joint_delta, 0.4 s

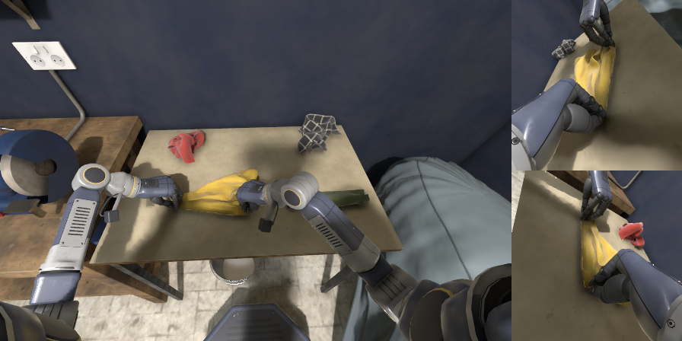R joints 40 28 -74 105 39 -68 -14, 431 7 831, 7 11 -99, 55 82 13, 0, tips 13 40 125, 20 48 125, 4 48 126, -13 47 121, -28 49 109. L joints 65 40 -62 83 80 -86 -71, 467 238 820, 5 -17 -98, -31 93 -18, 0, tips 14 -42 124, 23 -46 124, 4 -48 126, -13 -47 122, -28 -49 109. Torso joints 546. Base. Head -3 50. Camera 110 -3 1403, 64 -4 -77, -5 -100 0

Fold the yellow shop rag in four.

R468518533540462464590500t505524490i500488495m500493496r500500500l500500500 L535489496595461524631500t503480492i497509496m501508496r500500500l500500500 B500500500
